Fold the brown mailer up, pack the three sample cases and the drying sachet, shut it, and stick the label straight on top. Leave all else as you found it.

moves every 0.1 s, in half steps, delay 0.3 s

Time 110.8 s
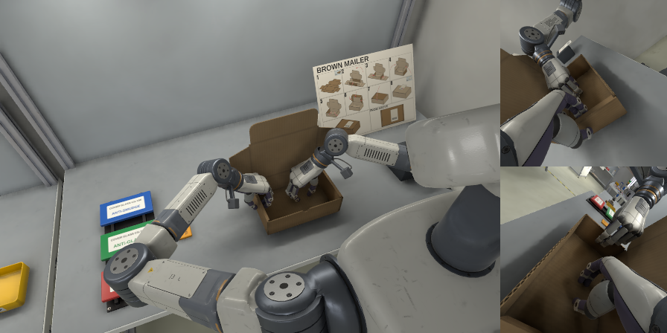C547 R537716412501600501406502467029t517523624i524566624m506568625r490541565l479540559e634670395 L501707397506600502406507467016t515469624i524435626m506441625r490460566l479461560e439654319

Lt502477492i499511497m499510494r500500498l500500498
Lt504464483i498518494m498516490r500500497l501500497
Lt505463480i497517493m498519488
Lt505465481m497521488r500500497l501499497
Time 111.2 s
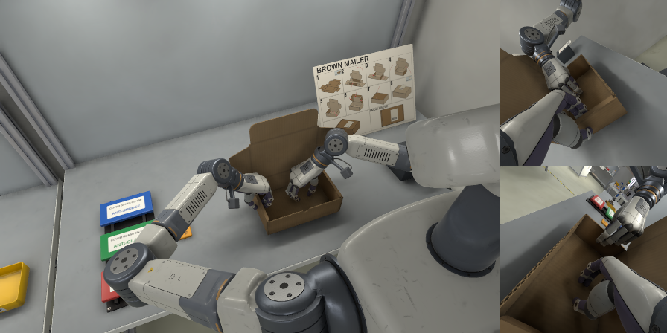C547 R537716412501600501406502467029t517523624i524566624m506568625r490541565l479540559e634670395 L501707397506600502406507467011t515466624i524436625m507444625r490460566l479461560e439654319

Lt504465481i498512495r500500497
Ll500500498
Lm498522487r500500497l500500498
hold
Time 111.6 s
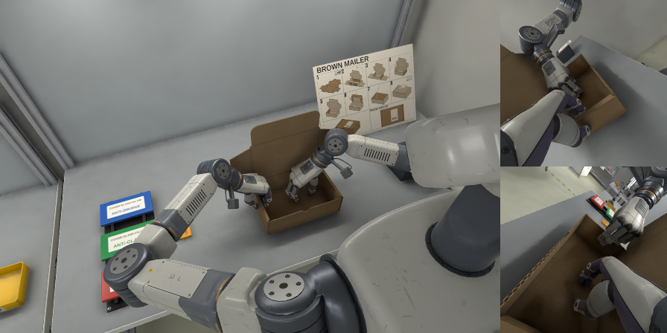C547 R537716412501600501406502467029t517523624i524566624m506568625r490541565l479540559e634670395 L501707397506600502406507467003t515462623i522443623m507444625r490460562l479460556e439654319

L499504506r500499497l500499498
L499514504
L499526504
L499536504r499499498l500499498
L499546504t505464480i498512495m498520489
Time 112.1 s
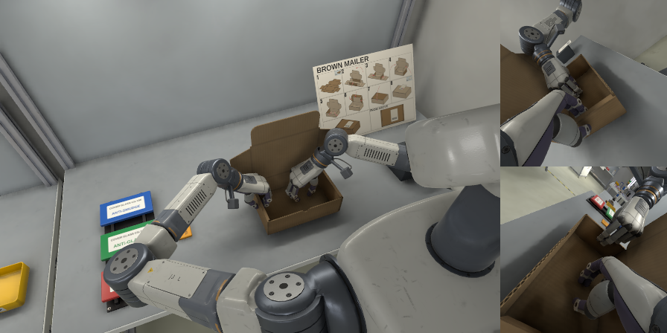C547 R537716412501600501406502467029t517523624i524566624m506567625r490541565l479540559e634670395 L501707397506600502406507467003t515462623i523444623m507444625r490459558l479460553e439654319

L499556504
L499564504r500498499
L499562504
hold
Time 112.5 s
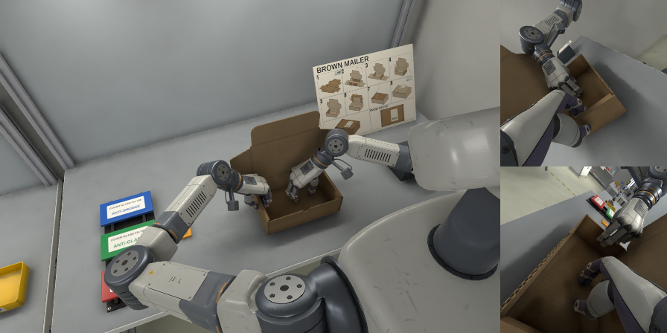C547 R537716412501600502405502467029t515523624i523566624m506568625r490541565l479540559e633670395 L501708397507600504406508467003t515462623i523444623m506444624r490458556l478459551e439655319

hold
hold
Lt502480492i498506498m499510496
Lt500499500i500501500m500501500
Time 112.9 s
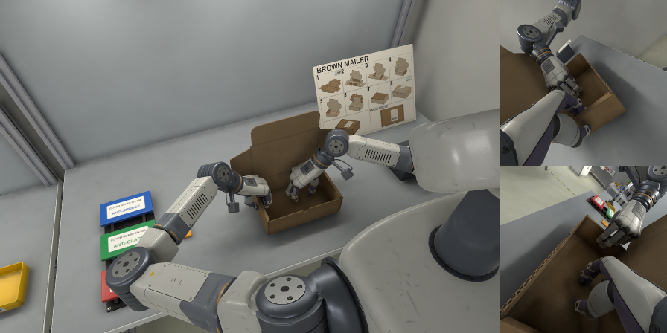C547 R537716412501600502405501467029t514523624i523566624m506568625r490541565l479540559e634670395 L501709397507600505406508467003t515463623i523445623m506445624r490456555l478459551e440656319

Lt500502500i500498500m500498500
Lt500503499i501495500m500495500
Lt500508500i501487502m500486501r500502503l500501501
Lt499522500i501474503m500477501r500502507l500501503
Lt500537499i500465503m500472502r500502513l501502506
Lt500537499i500464500m500467502l501500505
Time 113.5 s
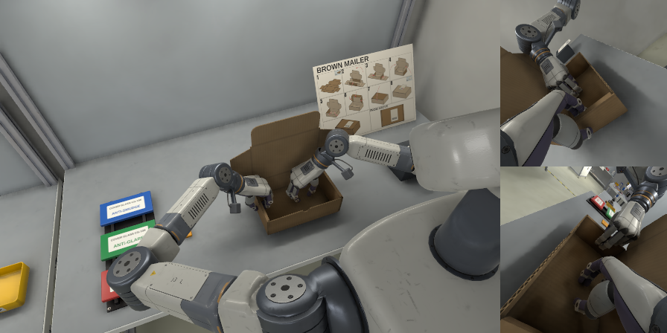C547 R537716412501600502405501467029t515523624i523567624m506568625r490541565l479540559e634670395 L502710398506600506406508468011t516469624i523443623m506443624r490457552l478459551e440656319

Lm500472500r499501515l501500503
Lt500509499i500489498r499500519l500500502
Lr499499519
L491550498r500498519l500500502
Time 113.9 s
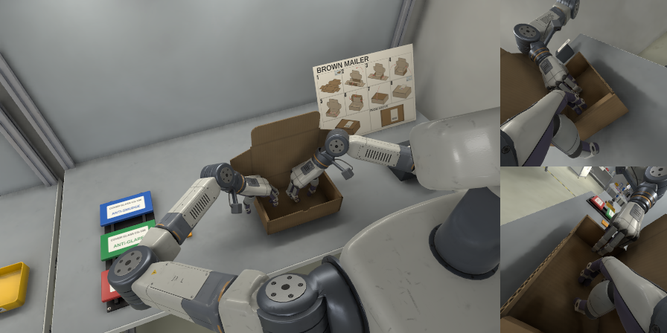C547 R537716412501600502406501467029t515524624i524567625m506569625r490541565l479540559e634670395 L502710398506600507406507468080t515503624i524405627m506412627r490459554l478460555e440656319

Lr500497518
Lr499496518
Lr499495518l501500501
Lr499496517
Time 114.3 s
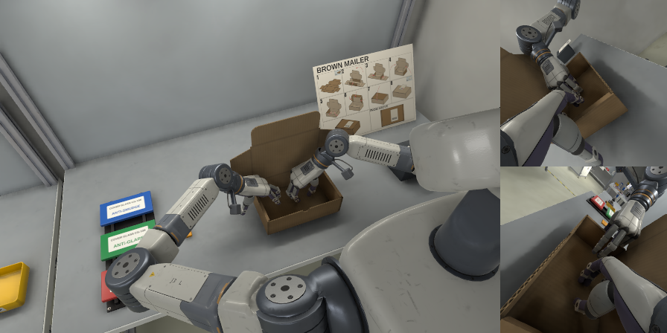C547 R537716412501600502405501467029t514523624i523567624m506568625r490541565l479540559e634670395 L501709398506600508406508467096t515512623i524395624m506394625r490461560l478460558e439656318

R501522504 L496540501r499496518
R501488504 L499510502r499495518l500501501
R501452504 L499476504e498480517
R499418504t501500500i500502501m500501500r500500502l500499501 L501446504r499494512e496470517
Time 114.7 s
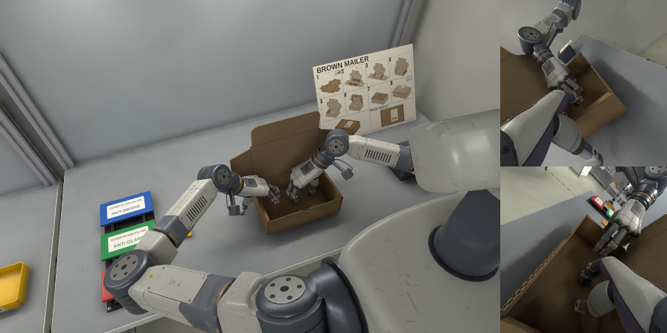C547 R537716412501600502405501467029t514523624i523567624m506568625r490541565l479540559e634670395 L501709398507599509406509467096t515512623i524395624m506394625r490461563l478460559e439656317

R506408501500502502500i500501500 L495428495494496499500r500498503e488462503
R512406499500504502500 L477428483496488501500r501503492e481462480
R531424503500512500500t500499500 L457450473496480501500r501504489
R562454512500526498500 L441482467498472500500r500503490
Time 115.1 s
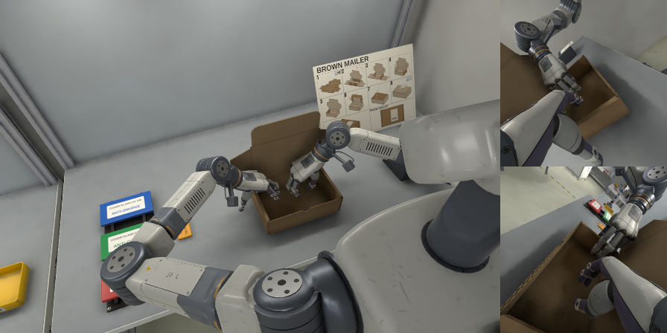C547 R537707413501600500406501467030t515525625i524569625m506569625r490541565l479539559e635667397 L501703398507600503406507467096t515512623i524395624m506394625r489456580l478461560e438652319

R588476514498534500500 L433500460498466500500r500501495
R596482514498538500500 L432502455498464500500
R596484514500538500500 L430502455498464500500r500500498
R596486516500538500500 L428504457498464500500r500500498
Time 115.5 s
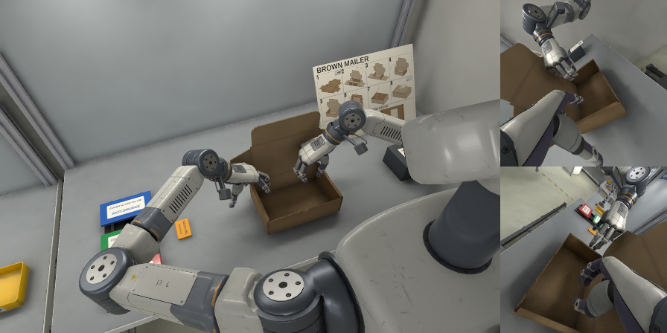C547 R544690414501600501403501477031t515524625i524570625m506570625r490541566l478539560e643660398 L492691393506600502412506453096t515512623i524395624m506394625r490459570l478461560e433645310

R594488515500536500500 L428504457498464500500r500500498
R594486515500536498500 L428504457499466502500
R594486515500538498500 L429502459497466503500
R594486517500538500500 L429502459498464500500
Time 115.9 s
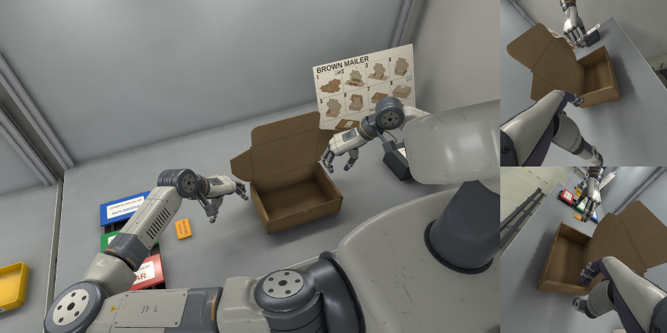C547 R566686417500600500400500506031t515524625i524570625m506570625r490541566l478539560e664655389 L477691384505600502428505431096t515512623i524395624m506394625r490459568l478461560e429639291

R594486517500538500500 L430502457498464500500
R596486514500538500500 L430502457499464502500
R596486514500536498500 L429502459499466502500
R594484515500536498500 L429502459498466500500
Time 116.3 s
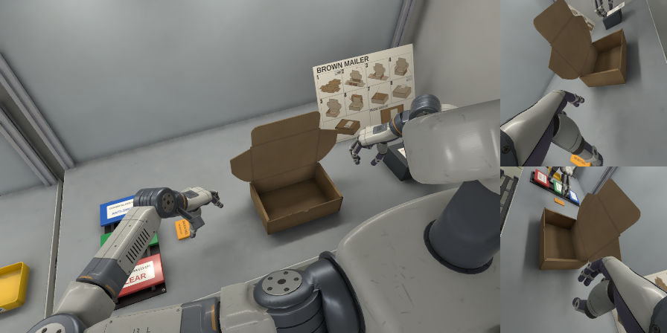C547 R586683420500600500406500534031t515524625i524570625m506570625r490541566l478539560e682646377 L461692375504600502449503414096t515512623i524395624m506394625r490460567l478461560e428631275

R590486516500536500500 L428504457498464500500
R577488513500532500500 L430502457499464502500
R555492507500522500500 L428502457497464503500e515474466
R526496504 L426502458496464501500e515482466
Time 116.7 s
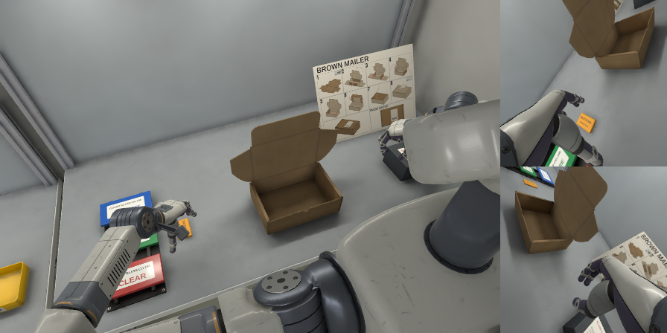C547 R607679423500600500419500559031t515524625i524570625m506570625r490541566l478539560e695629363 L445692366502600502473502404096t515512623i524395624m506394625r490460567l478461560e431622264

L429502459498464500500e515480468
L429502459499464502500
L431512459499466502500
L433524458499466502500
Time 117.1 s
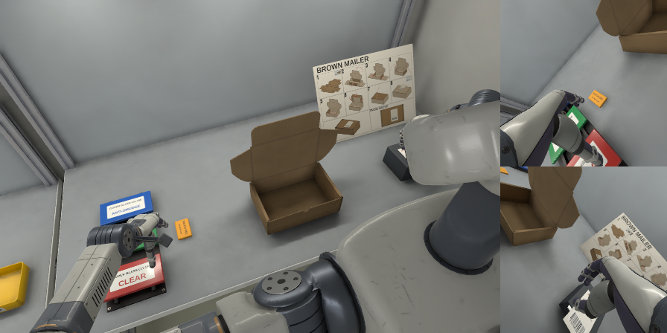C547 R619677424500600500430500571031t515524625i524570625m506570625r490541566l478539560e698618354 L429692356501600500500500400096t515512623i524395624m506394625r490460567l478461560e434616255

L448542469498474500500
L474562486
L493556497
L500528500500500502500
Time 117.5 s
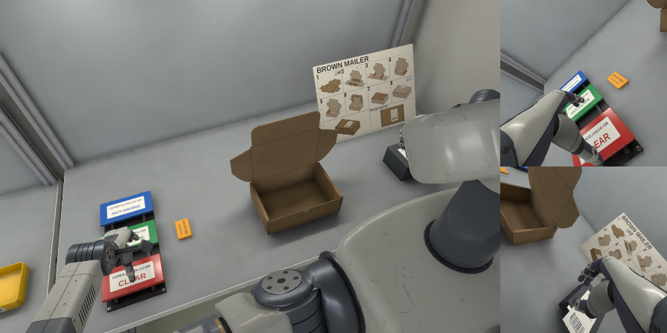C547 R619677425500600500430500571031t515524625i524570625m506570625r490541566l478539560e698618355 L414694347500600499527500404096t515512623i524395624m506394625r490460567l478461560e436612251

hold
hold
hold
hold
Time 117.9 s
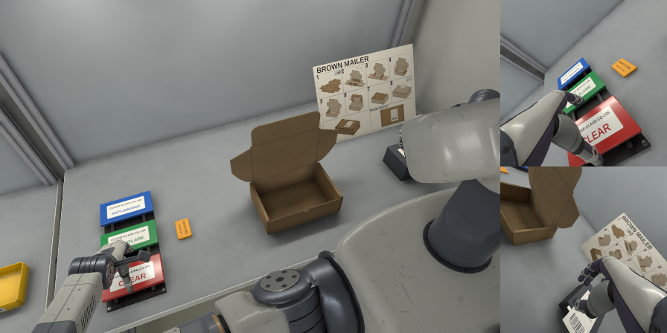C547 R619677425500600500430500571031t515524625i524570625m506570625r490541566l478539560e698618355 L411705346500600499532499405096t515512623i524395624m506394625r490460567l478461560e435614254

L500500500
R501500498 L501498498
L501496496
hold
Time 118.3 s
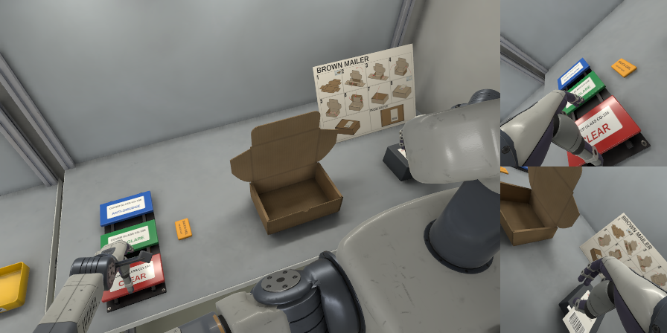C547 R619677425500600500430500571031t515524625i524570625m506570625r490541566l478539560e698618355 L411704346500600499532499405096t515512623i524395624m506394625r490460567l478461560e435614254

hold
L500504500
L499518496500498500500
L498532492
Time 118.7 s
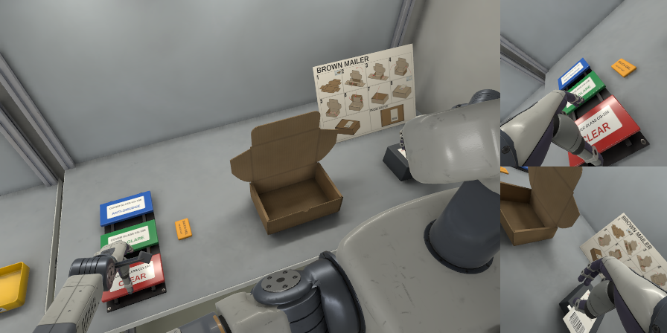C547 R619677424500600500430500571031t515524625i524570625m506570625r490541566l478539560e698617354 L411704345500600499532499405096t515512623i524395624m506394625r490460567l478461560e435614253

L499534494500498500500
L499530496
L500518498
hold
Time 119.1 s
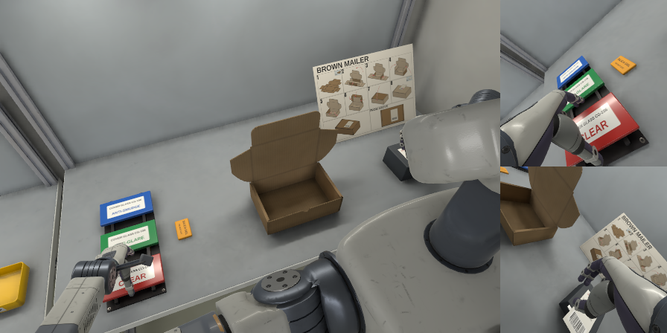C547 R619677424500600500430500571031t515524625i524570625m506570625r490541566l478539560e698617354 L411707344500600499533499405096t515512623i524395624m506394625r490460567l478461560e435615254

hold
hold
hold
Lt500489501i499512501m500512500
hold
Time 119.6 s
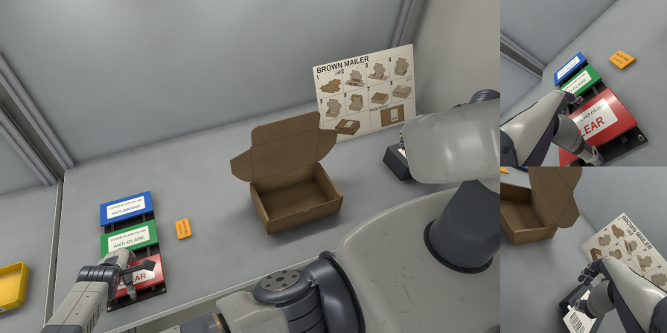C547 R619677424500600500430500571031t515524625i524570625m506570625r490541566l478539560e698617354 L411711344500600499533499406096t515512623i524395624m506394625r490460567l478461560e434616256

Lt500487501i500512500m500512500
Lt500497501i500498500m500498500r500500499l501500499
Lt500490502i500501501m501500500r500500497l501499498
Lt500483503i499505502m500504500l501500497
Lt500484502i499508502m500508500r500500497l501500497
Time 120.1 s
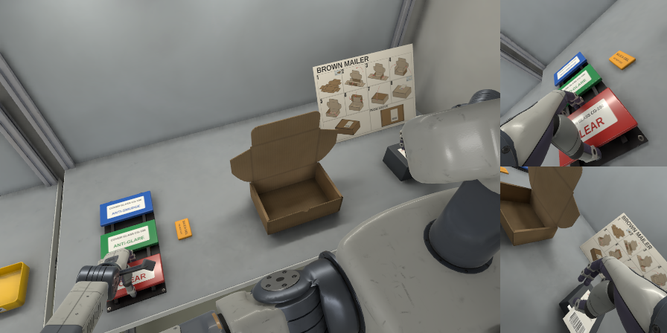C547 R619677424500600500430500571031t515524625i524570625m506570625r490541566l478539560e698617354 L411711344500600499533499406084t515504624i524405625m506405625r490460567l478461560e434616256

Lt501484501i499511501m500510500r500500497l501500497
Lr500500497
Lr500500497l500500498
Li500508501m500508500r500500497l500500498
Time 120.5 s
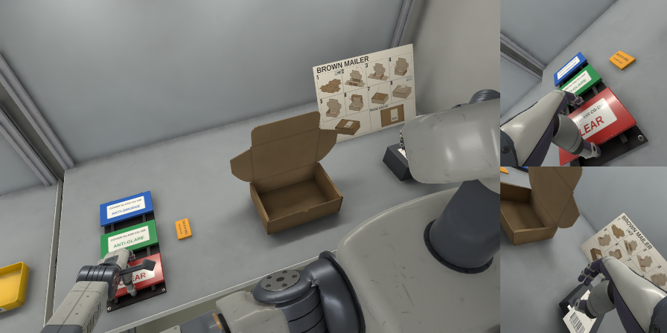C547 R619677424500600500430500571031t515524625i524570625m506570625r490541566l478539560e698617354 L411711344500600499533499406084t515501625i523403626m506402625r490460563l479461557e434616256

hold
Lr500499497l500499498
hold
L500490500
L500472500r500499498l500499499
L500448500
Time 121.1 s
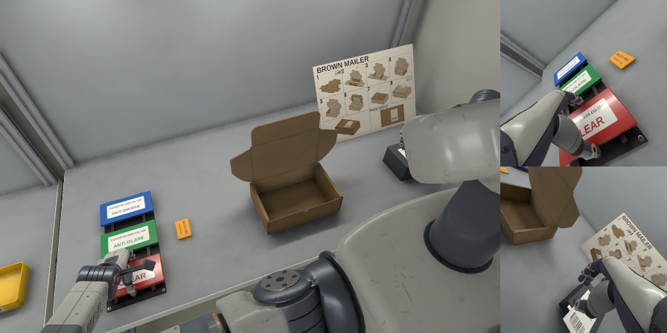C547 R619677424500600500430500571031t515524625i524570625m506570625r490541566l478539560e698617354 L411711344500600499533499406083t515502625i524404626m506404625r490460559l479460553e434616256

L500424500
L514414507r499499499l500499499
L537420518
L561442531
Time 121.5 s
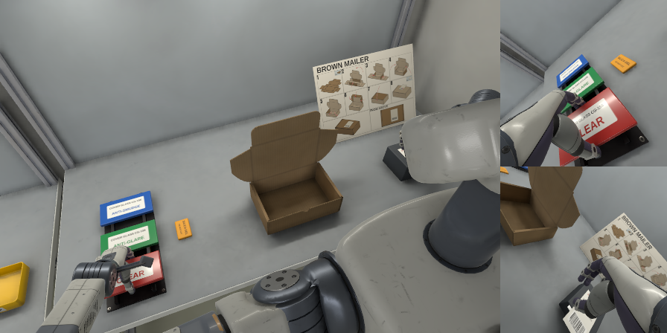C547 R619677424500600500430500571031t515524625i524570625m506570625r490541566l478539560e698617354 L411706344500600499533499406083t515502625i524404626m506404625r490458556l478459552e435614253

L579470539
L589492545
L593498546
L595500545
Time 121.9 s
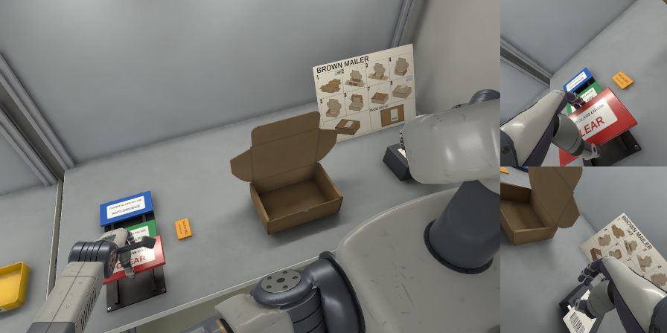C547 R619677424500600500430500571031t515524625i524570625m506570625r490541566l478539560e698617354 L418689347499600499533500406083t516502625i524404626m506404625r490458556l478458551e438609249

L595500545
L593502544
L593500546
L593500546
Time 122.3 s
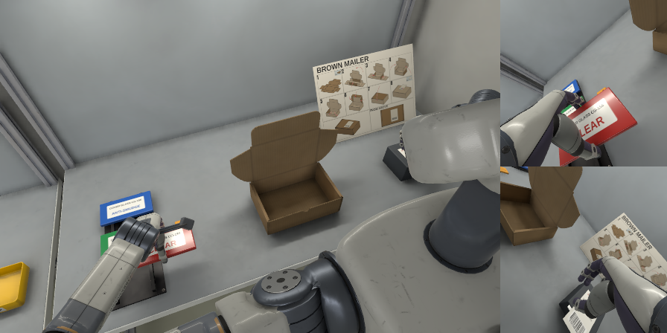C547 R619677424500600500430500571031t515524625i524570625m506570625r490541566l478539560e698617354 L438688357499600499533500406083t516502625i524404626m506404625r490458556l478458551e434615255

L595500543
L595500543e490562597
L593502544
L593500546
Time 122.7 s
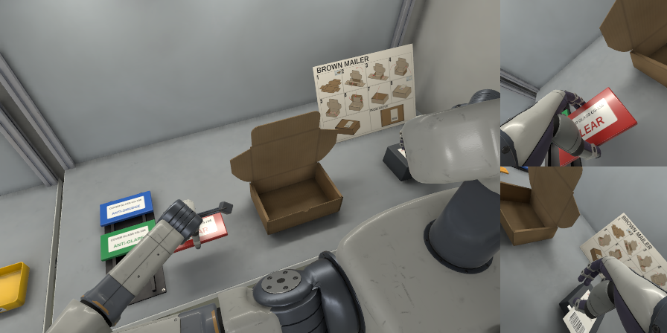C547 R619677424500600500430500571031t515524625i524570625m506570625r490541566l478539560e698617354 L458688366500600499533499406083t516502625i524404626m506404625r490458556l478458551e429627270

L593500544
L593500544
L595502543e538546618
L595500545e546538617
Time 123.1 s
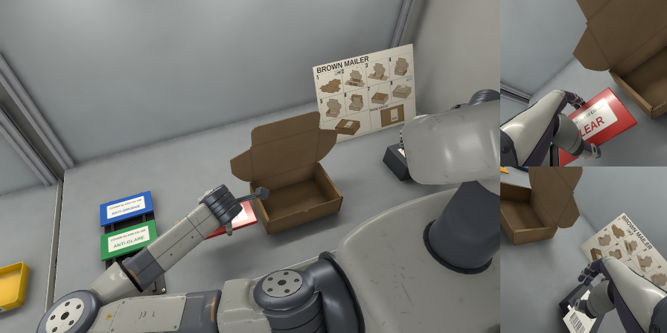C547 R619677424500600500430500571031t515524625i524570625m506570625r490541566l478539560e698618354 L479688376500600499533499406083t516502625i524404626m506404625r490458556l478458551e429641292

L593500546e557534612
L593500544e564530604
L595500543e571524598
L593500544e572520588
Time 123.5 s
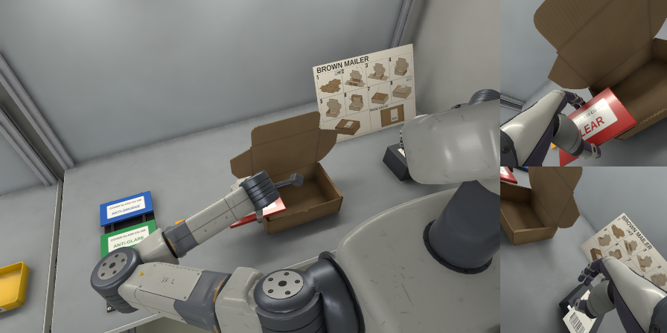C547 R619677424500600500430500571031t515524625i524570625m506570625r490541566l478539560e698618354 L497689384500600499533499406083t516502625i524404626m506404625r490458556l478458551e437651318

L591502544e577516581
L572514545e565514559
R500500500 L541532544e540512530
L514532532
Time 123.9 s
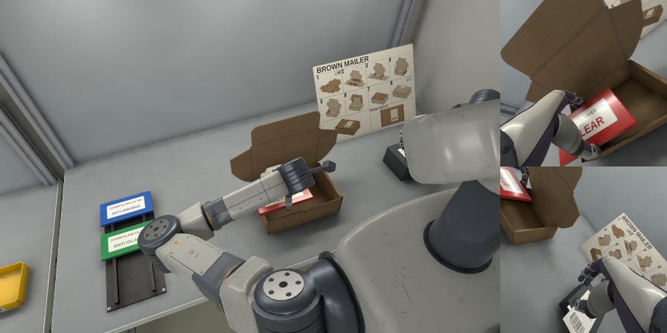C547 R619677424500600500430500571031t515524625i524570625m506570625r490541566l478539560e698618354 L520689395500600499533499406083t516502625i524404626m506404625r490458556l478458551e453657339

L501518514
hold
hold
hold
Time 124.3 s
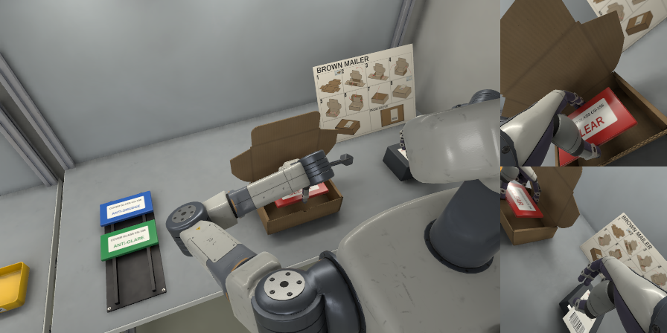C547 R619677424500600500430500571031t515524625i524570625m506570625r490541566l478539560e698618354 L530694403499600499533499406083t516502625i524404626m506404625r490458556l478458551e463659347

hold
L496532507
L493564514
L495582512
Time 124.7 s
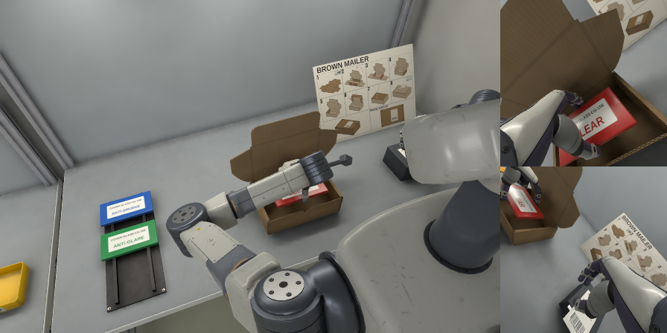C547 R619677424500600500430500571031t515524625i524570625m506570625r490541566l478539560e698617354 L530694404500600499533499406083t516502625i524404626m506404625r490458556l478458551e463660347

L499580504
L500564498e503522487
L500544498e500512492
L500522500
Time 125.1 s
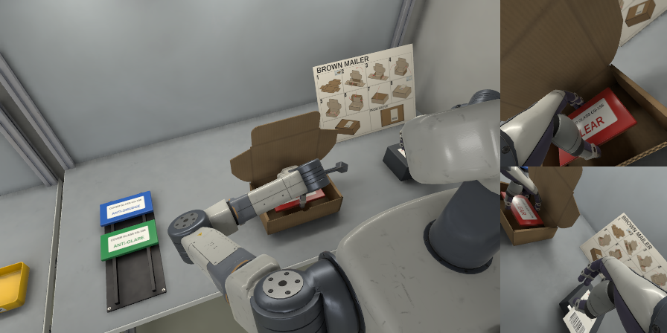C547 R619677424500600500430500571031t515524625i524570625m506570625r490541566l478539560e698617354 L529706406500600499533499406083t516502625i524404626m506404625r490458556l478458551e464664345

hold
hold
L500504500t501488501i500507501m499506500
Lt500496500i500502500m500502500
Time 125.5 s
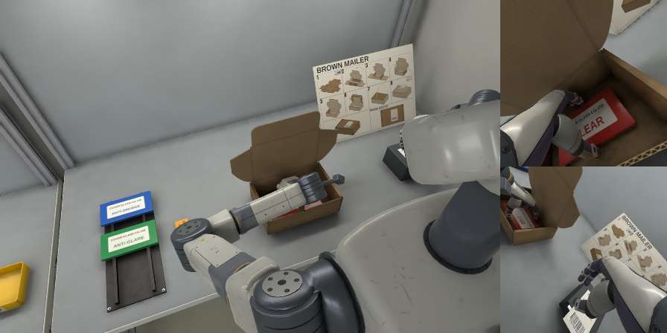C547 R619677424500600500430500571031t515524625i524570625m506570625r490541566l478539560e698618354 L529716406500600499533499406083t515502625i524404626m506404625r490458556l478458551e464668342

Lt500501500i500499500m500499500
Lt500503500i500496500m500496500
Lt500504500i500498501m500494500
Lt500508499i500493499m500489501r500500503l501502504
Lm500488500r500501503l500501503
Lt500504499i500495499m500489500r500502507l501502506
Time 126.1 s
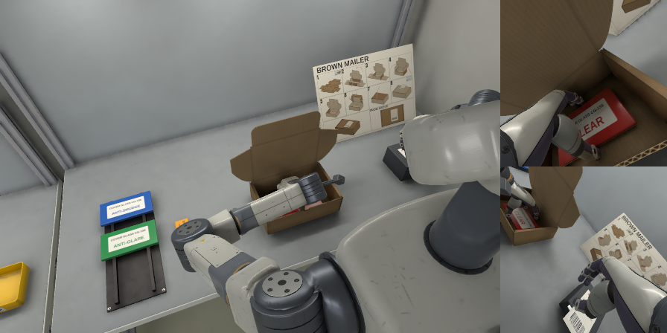C547 R619677424500600500430500571031t515524625i524570625m506570625r490541566l478539560e698618354 L529716406500600500533500406089t515505624i524401626m506403625r490458556l478458551e464668342

Lm500493499r500500504l500501503
Lr500501503l500500503
L500496500m500499499r500500502l500500502
L500470500r500500502
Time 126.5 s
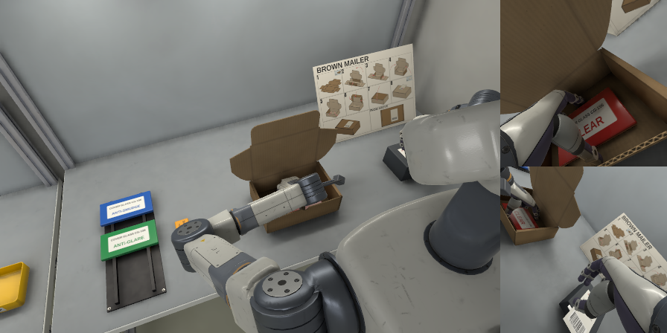C547 R619677424500600500430500571031t515524625i524570625m506570625r490541566l478539560e698618354 L530716406500600500533500406096t515512623i524395625m506391625r490459561l478460556e464668342

L500438500m500503500r500500502
L501418496m500504501r500500502l501500501
L501414487m500504501e492464518
L495412470l501500501e484462512
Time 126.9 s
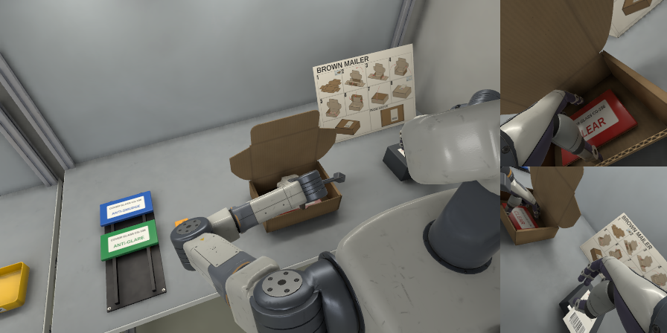C547 R619677424500600500430500571031t515524625i524570625m506570625r490541566l478539560e698618354 L529712406500600499533500406096t515512623i524396625m506389624r490459564l478460558e464667343

L480420458r500501501e472468496
L444450454e446476463
L412482459e426480431
L396496461e420480412
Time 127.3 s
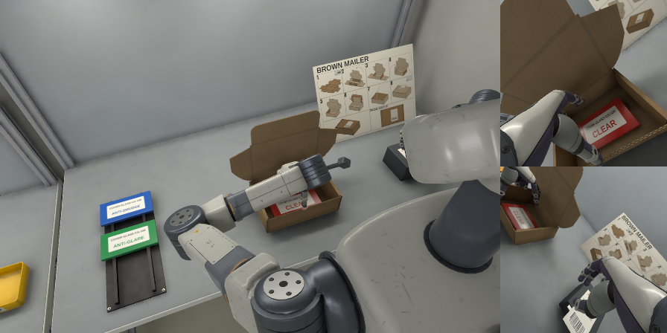C547 R619677424500600500430500571031t515524625i524570625m506570625r490541566l478539560e698618354 L529693401500600500533500406096t515512623i524396625m506393625r490459565l479461559e462660346

L396500461e424476403
L399502462e432470397
L397500465
L395500463
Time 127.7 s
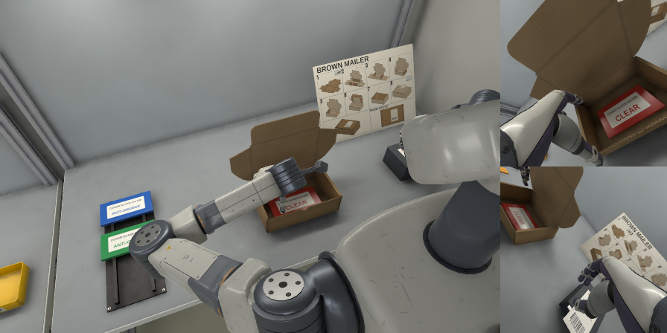C547 R619677424500600500430500571031t515524625i524570625m506570625r490541566l478539560e698618354 L510689392500600499533500406096t515512623i524396625m506393625r490460566l479461559e447655333

L396500461
L395500463
L398500467
L395500472
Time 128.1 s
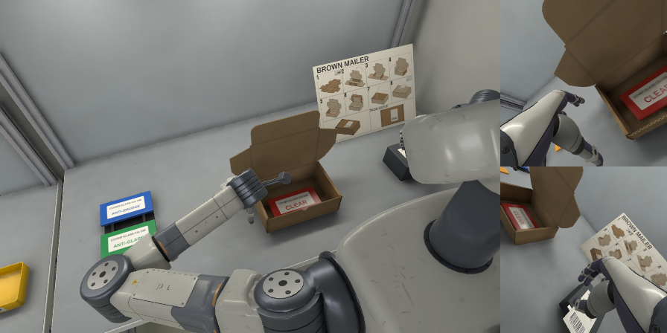C547 R619677424500600500430500571031t515524625i524570625m506570625r490541566l478539560e698617354 L487689385500600499533499406096t515512623i524396625m506393625r490460566l479461559e434648309

L394502476
L393504482
L392506487
L391506491
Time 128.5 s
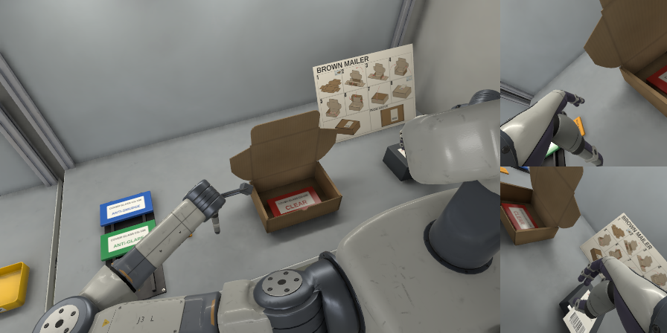C547 R619677424500600500430500571031t515524625i524570625m506570625r490541566l478539560e698617354 L464689378500600499533499406096t515512623i524396625m506393625r490460566l479461559e428637286

L391506493
L390506495
L392506495500500500500
L392506495
